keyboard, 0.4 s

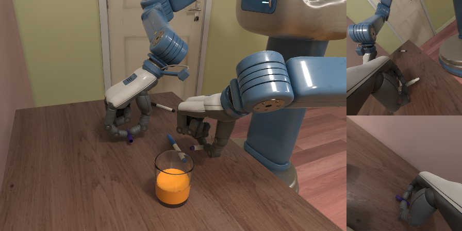R -109 380 617, 0 100 -1, -92 0 -40, 0, tips 25 52 154, 26 78 157, 9 63 94, -14 59 83, -31 58 75. L 96 354 534, -10 99 9, 45 13 -88, 0, tips 24 -51 154, 26 -77 157, 9 -63 94, -14 -59 83, -31 -58 76. Camera 394, 3 44 90, 100 -6 0

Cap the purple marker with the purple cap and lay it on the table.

R> d8 r29 w6 k1 e5 index 0 -2 -1 middle 0 0 -4 ring 0 2 -3 little 0 1 -2 L> a40 r24 s10 i8 q11 j9 thumb 0 -1 0 index 0 1 0 middle 0 -1 -3 ring 0 -1 -3 little 1 -1 -2
